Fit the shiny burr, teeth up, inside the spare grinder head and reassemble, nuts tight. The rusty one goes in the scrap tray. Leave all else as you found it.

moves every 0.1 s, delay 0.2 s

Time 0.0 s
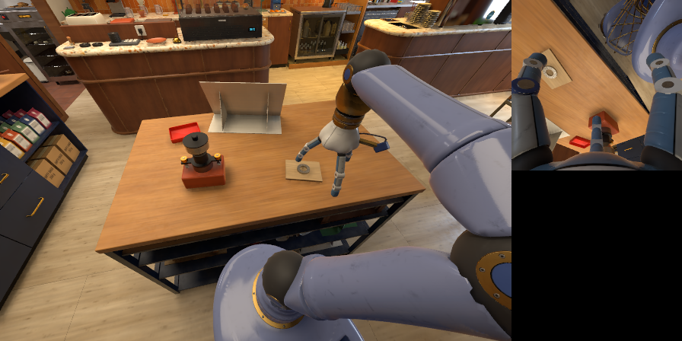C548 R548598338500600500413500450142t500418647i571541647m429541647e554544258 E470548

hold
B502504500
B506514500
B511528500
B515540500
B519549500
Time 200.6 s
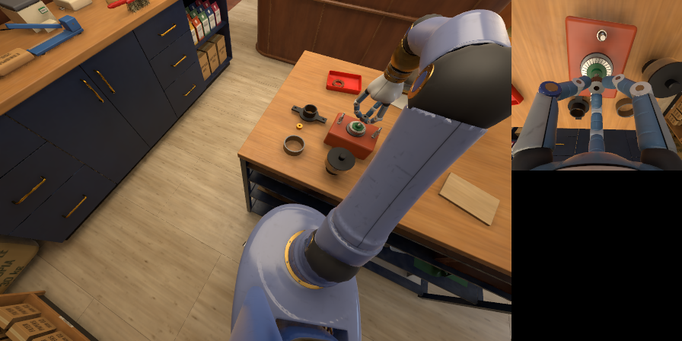C562 R593621365500600500419500441020t500482646i515509646m484509645e558539295 E508562

R500506500
R500506500
R500505500
R500505500
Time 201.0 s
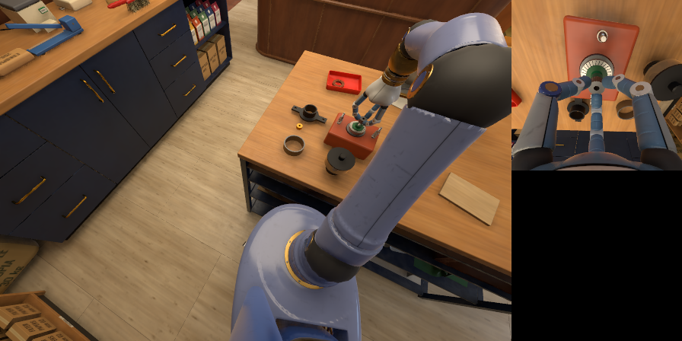C562 R593624365500600500419500441020t500482646i515509646m484509645e558539295 E508562

R500505500
R500505499
R500504499
R500503500
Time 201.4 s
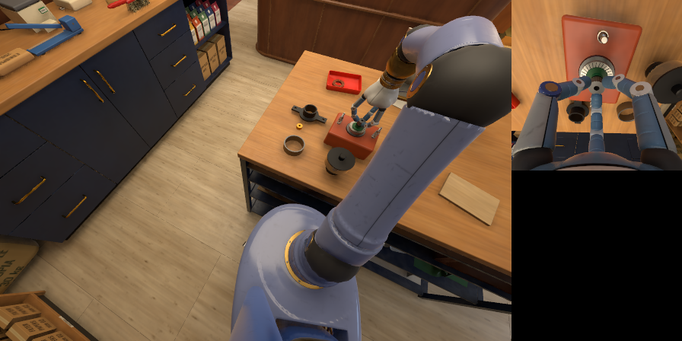C562 R593626365500600500419500441020t500482646i515509646m484509645e558540295 E508562

R500502500
R500499500t500508496i490494495m511495495
Rt500509496
hold
Rm511494494
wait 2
R500500499500505500500t500507497i492495496m508495496
R500501499500514500500
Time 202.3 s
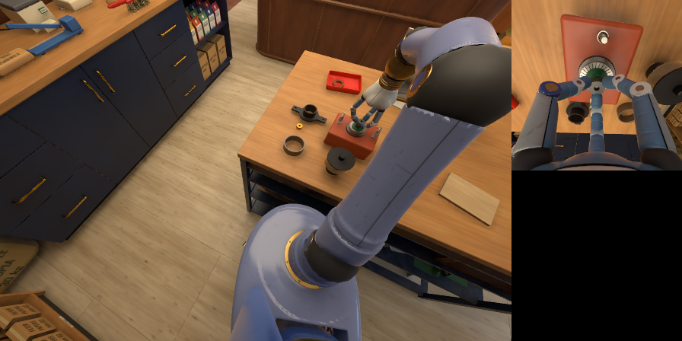C562 R593626365500600500419500441019t500483645i515509646m484509645e559540296 E508562

R500500499500532500500
R500500499500549500500t500508496i490495495m510494495
R499501498499557500500t500509496i488494494m512493494
R499500498499558500500t500511495i487493493m513492493
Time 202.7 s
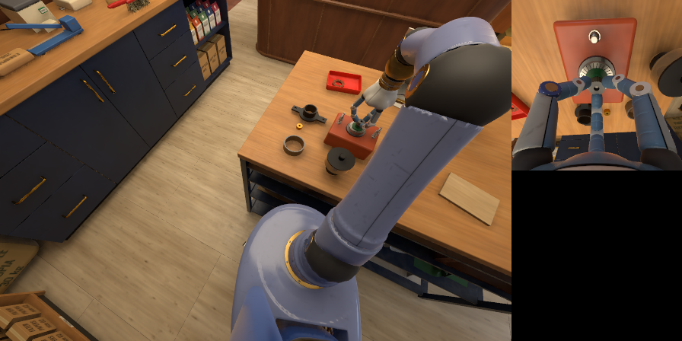C562 R593626365500600501404500472020t500483646i515509646m484509645e557539296 E508562

R499500498499559500500
R499500498500559501500
R499500498500558501500
R498500498500559500500
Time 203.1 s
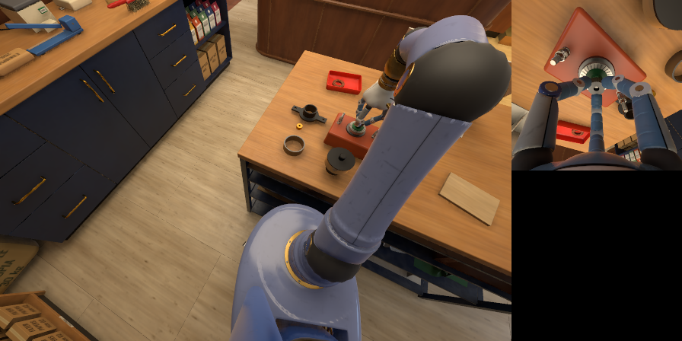C562 R592627365500600500416500554019t500483645i514509645m484509645e554540297 E508562

R498500499499558500500
R498500499499558501500
R498500499500558501500t500509495m515491492e489502507
R498500499500559500500
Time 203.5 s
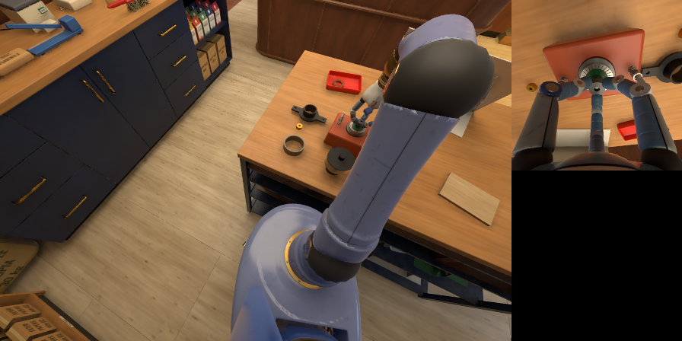C562 R592627365501600500477500597019t500484645i514510645m484510645e551540299 E508562

R498500500499559500500
R499500500500558501500
R499500500500558500500
R499500500500558500500
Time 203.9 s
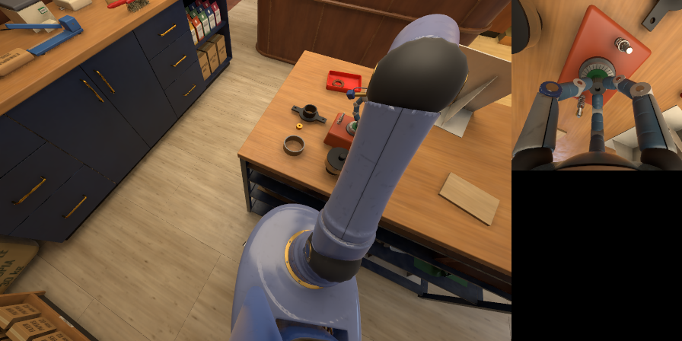C562 R592627365500600500559500580019t500484645i515510646m484511645e547541301 E508562

R499500500500559500500
R499500500500559501500
R499500500500558501500
R500500500500559500500t500509496i485493492m512490493e487507510
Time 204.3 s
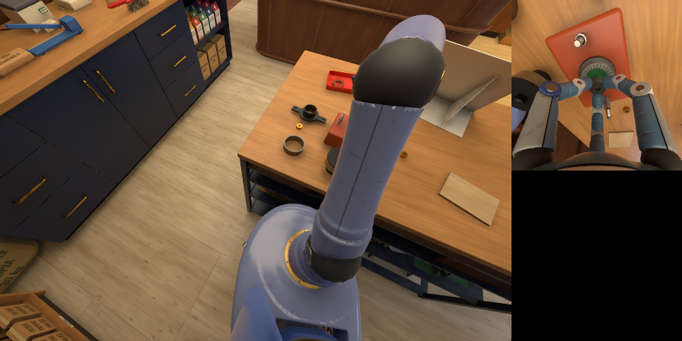C562 R592627365500600500600499507019t500484645i516509646m485510645e543542304 E508562

R500500500500558500500
R500500500500558500500
R501500499500559500500
R501500499499554500500
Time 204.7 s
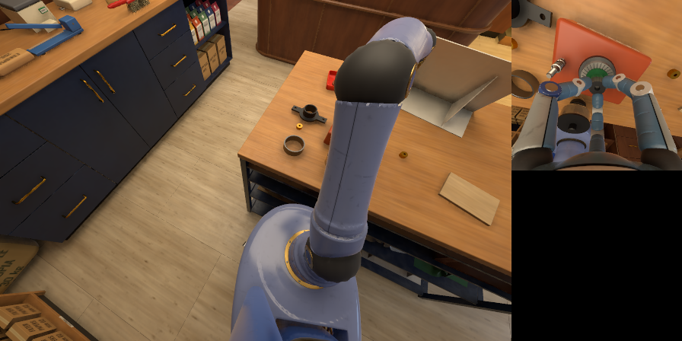C562 R592627365500600501562500421019t500483645i516509646m486510645e537545309 E508562

R500500499499535500500
R500500499500513500500
Rt500509496i488496495m509494495
Rt500510495i487495494m511493494
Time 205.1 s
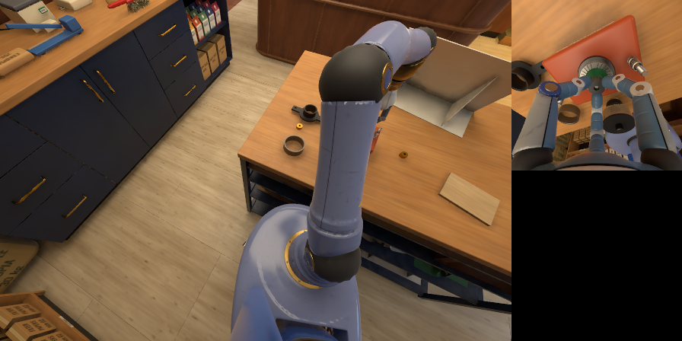C562 R593627365500600500505500400019t500483645i515508645m485509645e534548311 E508562

Rt500508496i489496495m509494495
R500500499500497500500t500503499i496498499m503498499
R500500499500493500500t500499500i501500500m499500500
R500500500500486500500t500499500i501501500m499501500
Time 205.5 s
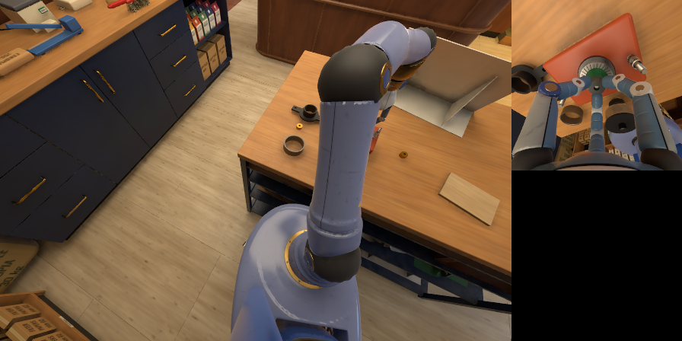C562 R593627365500600500503500400019t500482645i515508645m485509645e534548311 E508562

R500500500500477500500t500499500i502501500m499501500
R500500500500463500500t500498500i502501500m498502500
R500500500500450500500
R500500500500444500500m499501500e509494493
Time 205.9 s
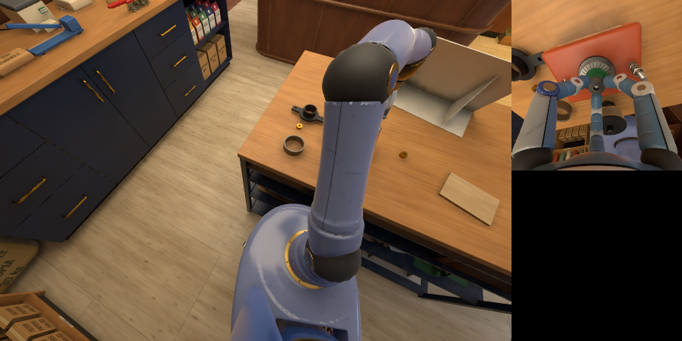C562 R593627365500600500530500404024t500480646i517510646m483510645e535547310 E508562

R500499500500442500500t500498500i502501500m499501500
R500499500500443500500i502502500m498501501
R500499500500443500500t500498500
R500500500501442500500i502501501m498501501
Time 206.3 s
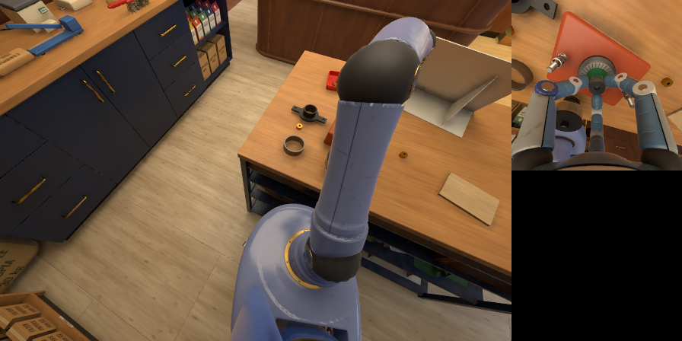C562 R592627365500600500590500457028t500478646i519510646m482511645e540544307 E508562

R500500500501443500500t500499501
R500500500500443500500
R499499500500443500500
R500499500500444500500
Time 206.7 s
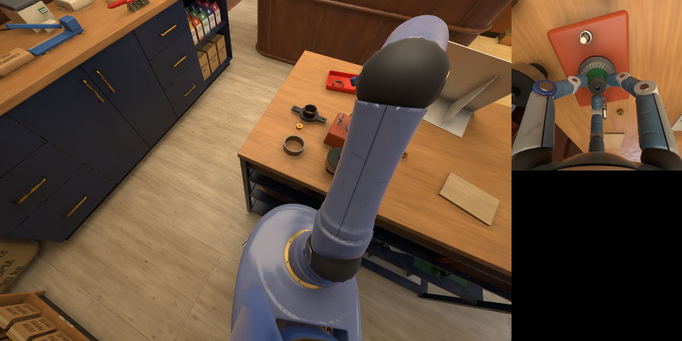C562 R593627365500600501592500539032t500476646i521512647m480512646e544542303 E508562

R500499500500443500500
R500500500500443500500
R500500500500443500500
R500500500500443500500e505500497
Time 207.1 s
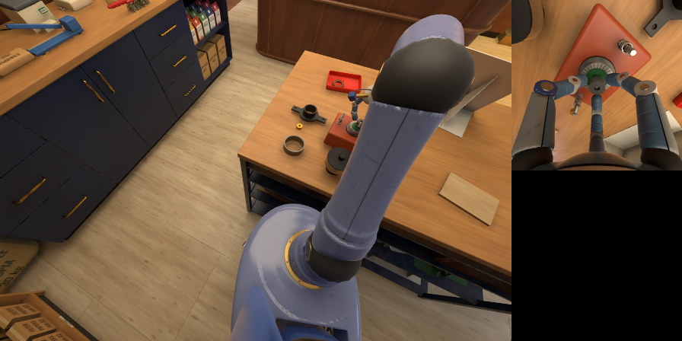C562 R592627365500600500522500598032t500476647i521512647m480512646e550540300 E508562

R500500500500443500500
R499500500500443500500
R500499500500443500500
R500499500500444500500
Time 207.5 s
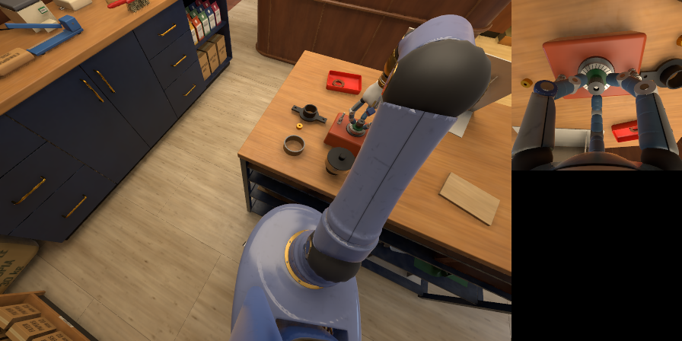C562 R592627365500600500441500581032t500476647i521512647m480512646e553540299 E508562

R500500500500443500500
R500500500501443500500
R500500500501443500500
R500499499500443500500
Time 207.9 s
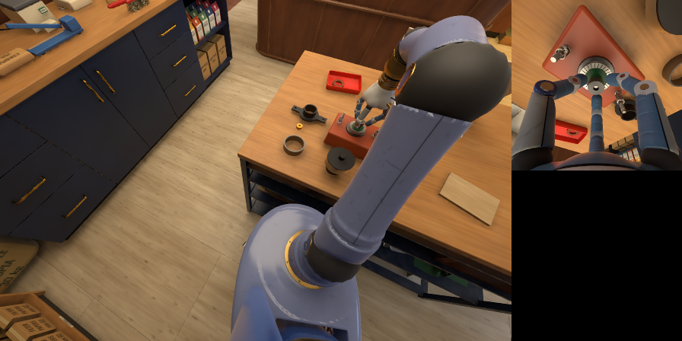C562 R592627365500600500400500509032t500476647i521512647m480512646e556540297 E508562

R500499500500447500500
R500500500500467500500
R500500500501488500500
R499500500
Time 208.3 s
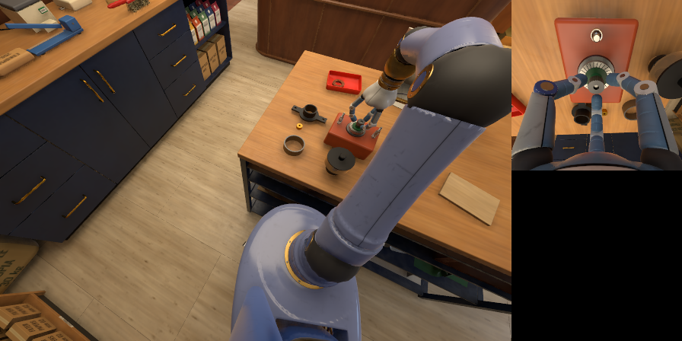C562 R592626365500600500418500443032t500476647i521512647m480512646e559540295 E508562

R500500500500500500500
R500500500t500504500i497499500m502499501
R500500500500502500500t500506500i495498500m503498501
R500500499500503500500t500506500i495498500m504497500
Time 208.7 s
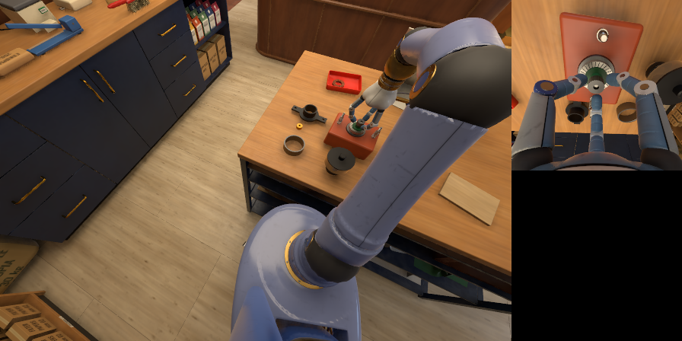C562 R592627365500600500419500441032t500476647i521512647m480512646e559540295 E508562

R500500500500503500500t500506500i495497500m505497500
R499500500500504500500t500502499m503498499
R499500500500507500500t500505497i495497497m505497497
R499500499500513500500t500510495i489494494m511494494
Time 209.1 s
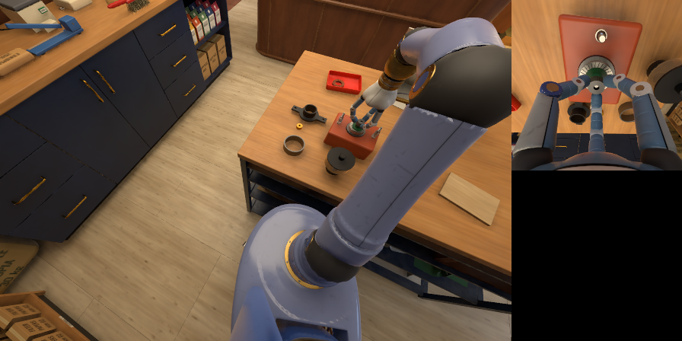C562 R592627365500600500417500444022t500481648i517510647m484509647e559540295 E508562

R500500499500531500500t500515493i484491490m515492491
R500499499500548500500i485492491m514492492
R499499499499556500500
R500499499499558500500m513492493e489500506
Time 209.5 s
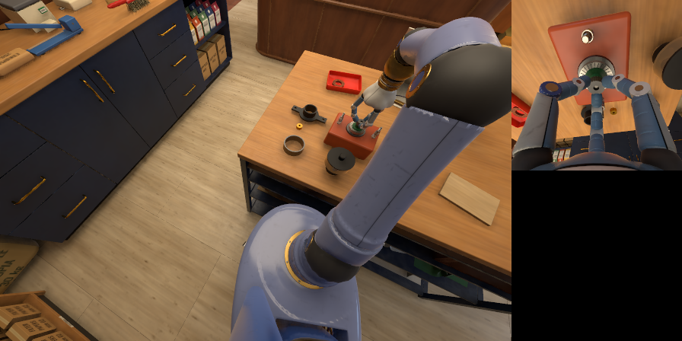C562 R592627365500600501401500485019t500482647i515508646m486508646e557539296 E508562

R500499499500559501500
R499499499500559500500
R499499499500560500500
R499499499500559501500
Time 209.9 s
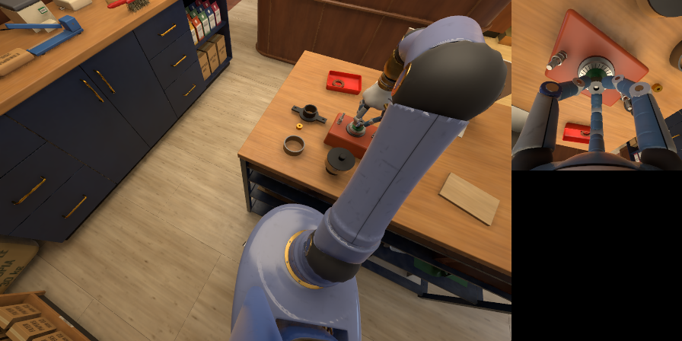C562 R592627365500600501417500556019t500482646i514509646m485509646e554540297 E508562

R499499499500558501500
R499499499499558500500i487491492m514491492
R499499499499559500500
R499499499500558501500
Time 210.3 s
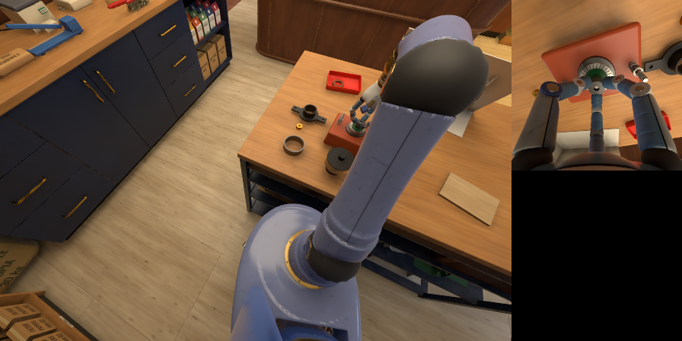C562 R592627365500600500489500599019t500483646i514509646m485509646e551540299 E508562

R499499499500559501500
R499499499500559500500
R499499499500558500500e487503506
R499499499500558500500
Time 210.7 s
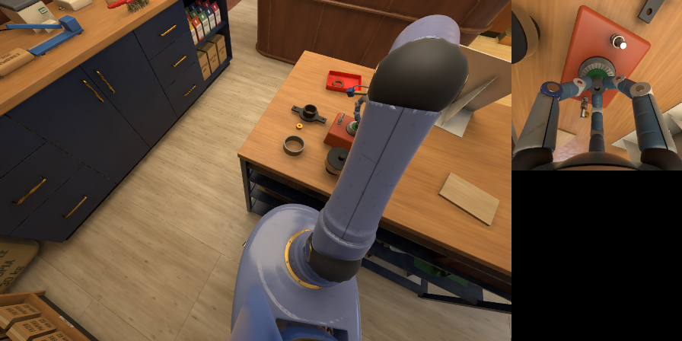C562 R592627365500600500569500573019t500483646i515510646m485510646e548541301 E508562

R499499499500559500500
R499499499500559500500
R499499499500559500500t500511494i485490491m513489492
R499499499500559500500
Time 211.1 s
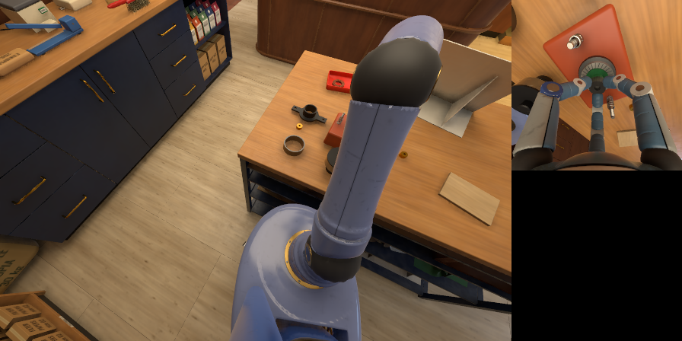C562 R592627365500600500599500485019t500483646i516509646m486510646e542543305 E508562

R500499499500559500500
R500499499500559500500i484491491m511489493
R499499499500559500500e485509511
R499499499500555500500
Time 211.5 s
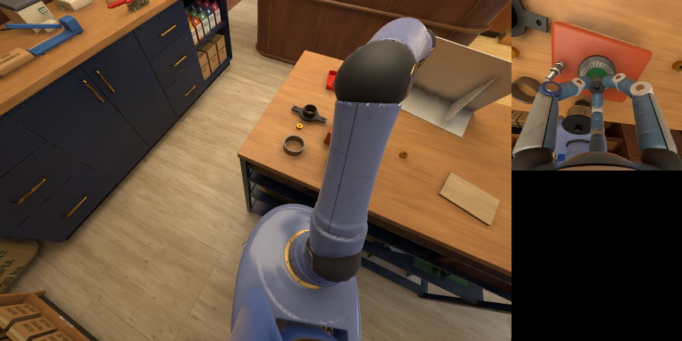C562 R592627365500600500553500415019t500482646i516508646m486509645e537545308 E508562

R500499500500534500500
R500499499500512500500
R500499499500502500500
Rt500510496i489496495m506494496
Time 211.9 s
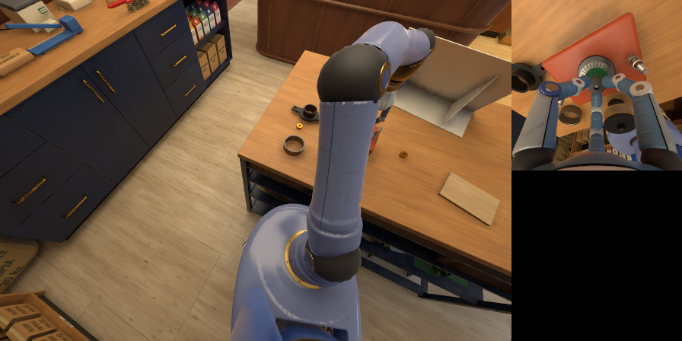C562 R592627365500600500503500400019t500482646i516508646m486508645e534548311 E508562

Rt500508497i491496496m505495497
R500499499500497500500t500503499i497499499m502498499
R500499499500494500500t500499500i501500500m501500500
R500499500500486500500m499501500
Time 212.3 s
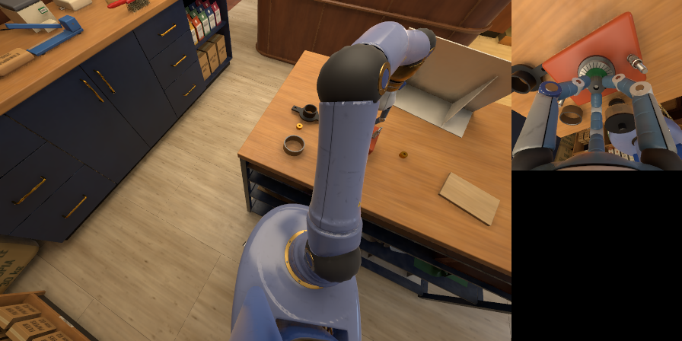C562 R592627365500600500504500400020t500481647i516508646m485508646e534548311 E508562

R500499500500477500500t500499500i502501500m499501500
R500499500500463500500t500498499m498501499
R500500500500450500500i502501499m498501499
R500500500500444500500
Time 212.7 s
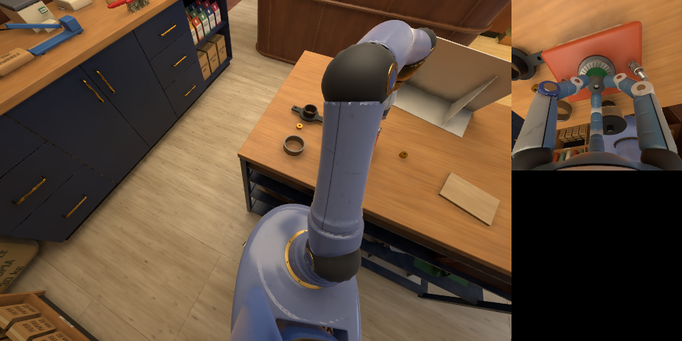C562 R592627365500600500538500408024t500479647i518510646m484509646e536546309 E508562

R500500500500443500500m499501500
R500499500500443500500m499501500
R500499500501443500500i500500501m499501501
R500499500501443500500
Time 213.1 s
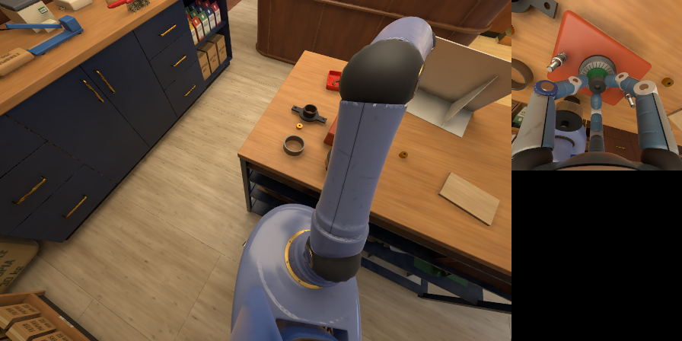C562 R592627365500600500590500457027t500477646i519510645m482510645e540544306 E508562

R500500500500443500500m499501501
R500500500500443500500i500501500
R500500500500443500500m499501500e507498496
R500499500500444500500i501501500
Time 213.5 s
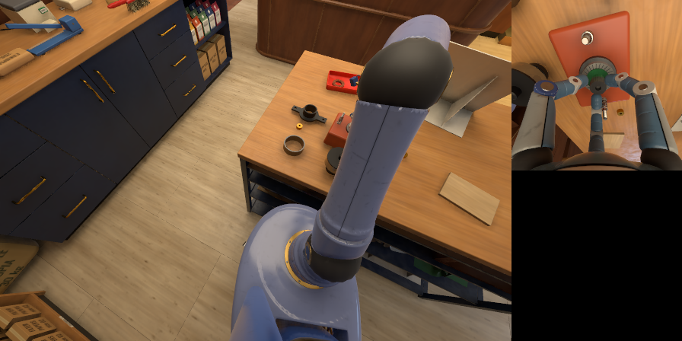C562 R592627365500600500592500540028t500477646i519511646m481511646e545542303 E508562

R500499500500443500500
R500500500500443500500t500499501m499501501
R500500500500443500500
R500500500500443500500
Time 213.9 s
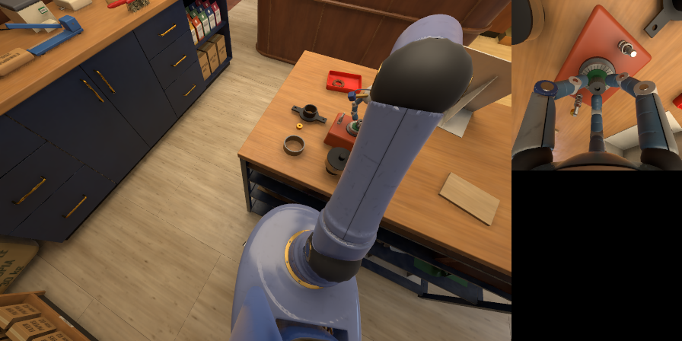C562 R592627365500600500532500595030t500477646i520512646m480511646e548541301 E508562

R500500500500444500500
R500500500500443500500
R500499500500442500500
R500499500501443500500
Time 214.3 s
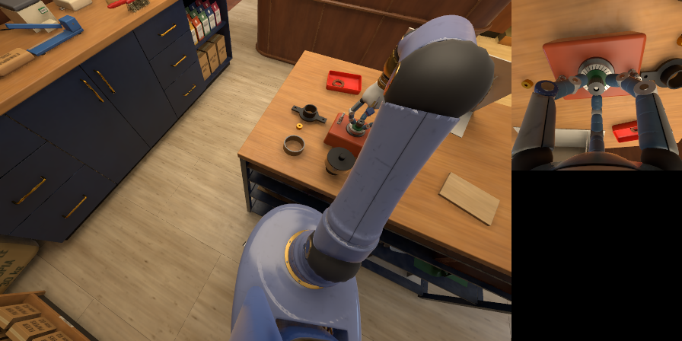C562 R592627365500600500450500587031t500476647i520512646m479512647e552540299 E508562

R500500500501443500500
R500500500500443500500
R500500500500443500500e504500498
R500500500500443500500
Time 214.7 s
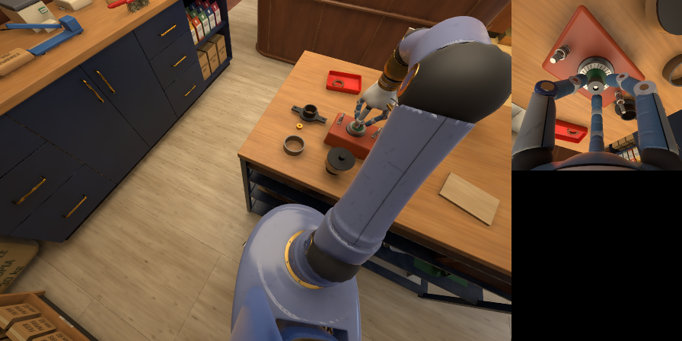C562 R592627365500600500400500510031t500476647i520512646m479512647e557540296 E508562

R499500500500447500500
R500500500500466500500
hold
R500499500501498500500
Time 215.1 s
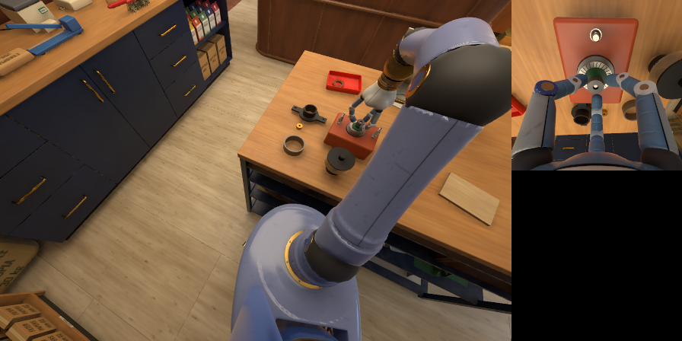C562 R592627365500600500418500443031t500476647i520512646m479512647e559540296 E508562

hold
hold
R500500500500502500500t500504500i498499501m503498500
R500500500500503500500t500506500i496498501m505497500
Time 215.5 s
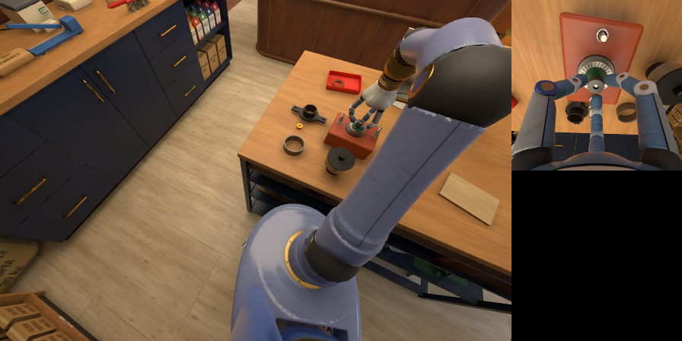C562 R592627365500600500419500441031t500476647i520512646m479512647e559540295 E508562

R500500500500504500500t500506500i496498500
R500500500500504500500t500501499i495497499m505497499
R500500500500507500500t500503498i496498498m503498498
R499500499500513500500t500508497i492495496m508495496
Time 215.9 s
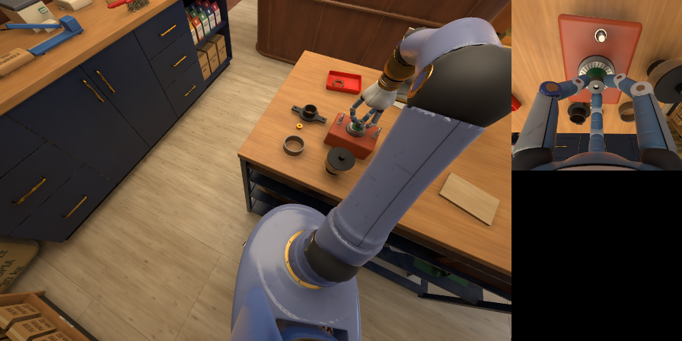C562 R592627365500600501417500445023t500480648i517510647m484510647e558540295 E508562

R499500500499530500500t500513495i487493493m513492493
R500500500499548500500t500514493i485492491m515491491
R500500499500557500500t500514493m514491492
R499499499500558500500
